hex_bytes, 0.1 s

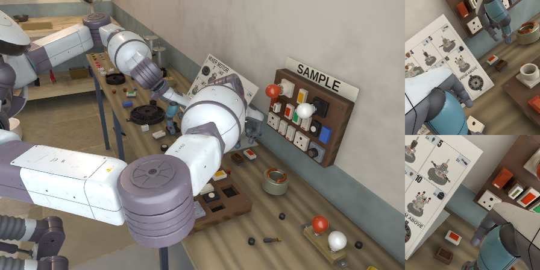R 168 565 845, -1 100 0, 87 1 50, 20, tips 22 30 154, 23 86 154, 9 54 93. L -53 584 953, 1 100 0, -94 1 -34, 34, tips 21 -20 153, 21 -96 155, 9 -54 92. Camera 686, 2 54 84, 100 -4 0

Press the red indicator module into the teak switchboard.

8708E88D8800800800D64800800800800800800800800800696857802800806831B59800800800800800800800800800
